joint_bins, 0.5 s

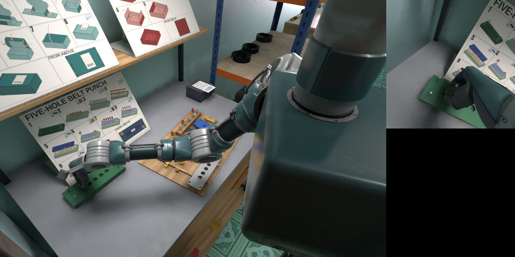R joints 28 13 -33 77 0 -64 57, 642 -80 49, 9 16 -98, 93 -36 2, 4, tips 15 32 124, 16 57 125, 7 45 62, -10 43 56, -22 42 51. Torso joints 814. Base. Camera 141 264 736, 20 -73 -66, -96 -29 3

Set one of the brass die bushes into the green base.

127 128 128 125 127 131 128 0 128 128 128 128 128 128 128 128 128 128 128 128 128 128 128 128 128 128 128
